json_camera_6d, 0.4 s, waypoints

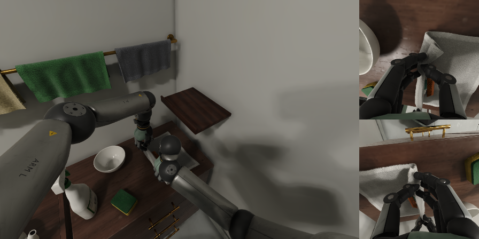R -74 252 674, -18 68 71, -82 29 -49, 2, tips 0 -10 145, 23 -2 144, 0 10 148, -23 -3 145. L -194 143 795, -14 75 65, 82 -28 50, 2, tips 0 11 144, 23 6 144, 0 -9 147, -23 0 145. Base. Head -8 42. Camera 705, 0 -74 -67
{"right": {"position": [-0.074, 0.252, 0.674], "rotation": [0.537, 0.670, -0.513, -0.824, 0.287, -0.488], "gripper": 0.002, "thumb": [0.000, -0.010, 0.145], "index": [0.023, -0.002, 0.144], "middle": [0.000, 0.010, 0.148], "ring": [-0.023, -0.003, 0.145]}, "left": {"position": [-0.194, 0.143, 0.795], "rotation": [-0.552, -0.605, 0.574, 0.822, -0.275, 0.499], "gripper": 0.002, "thumb": [0.000, 0.011, 0.144], "index": [0.023, 0.006, 0.144], "middle": [0.000, -0.009, 0.147], "ring": [-0.023, 0.000, 0.145]}, "base": [0.000, 0.000, 0.000], "head": [-0.140, 0.732]}

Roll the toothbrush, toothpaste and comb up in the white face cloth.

{"right": {"position": [-0.055, 0.256, 0.694], "rotation": [0.529, 0.678, -0.509, -0.825, 0.273, -0.495], "gripper": 0.000, "thumb": [0.000, 0.005, 0.138], "index": [0.023, -0.003, 0.144], "middle": [0.000, -0.002, 0.144], "ring": [-0.023, -0.007, 0.143]}, "left": {"position": [-0.175, 0.143, 0.816], "rotation": [-0.552, -0.607, 0.571, 0.821, -0.278, 0.499], "gripper": 0.000, "thumb": [0.000, -0.002, 0.138], "index": [0.023, 0.008, 0.143], "middle": [0.000, 0.001, 0.143], "ring": [-0.023, 0.003, 0.143]}, "base": [0.000, 0.000, 0.000], "head": [-0.139, 0.732]}
